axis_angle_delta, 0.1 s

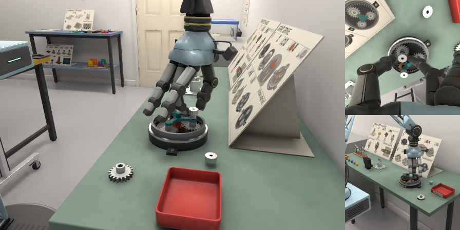R 686 42 91, -1 0 -100, -68 -73 1, 31, tips 0 -28 175, 30 124 157, 0 26 178, -30 115 165. Camera 681 -533 313, -7 91 -40, 100 8 1

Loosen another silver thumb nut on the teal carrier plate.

position: 0.0 0.0 -0.4; rotation: 0.00 0.00 -1.00 19.0; gripper: 3.1; thumb: 0.0 0.0 0.0; index: 0.0 -0.1 0.1; middle: 0.0 -0.1 0.0; ring: 0.0 0.6 -0.5
